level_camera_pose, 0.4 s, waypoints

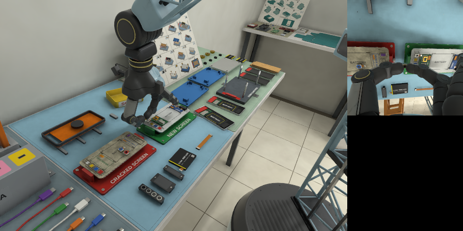R -49 416 583, 6 99 10, 56 -12 82, 4, tips 0 -15 158, 30 118 162, 0 12 160, -30 121 160. Camera 1285, 5 56 83, 100 -10 0
R488604396506599510556488582004t500500500i500500500m500500500r500500500

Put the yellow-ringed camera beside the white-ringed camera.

R493609403506599510557488581002t500501499m500499499
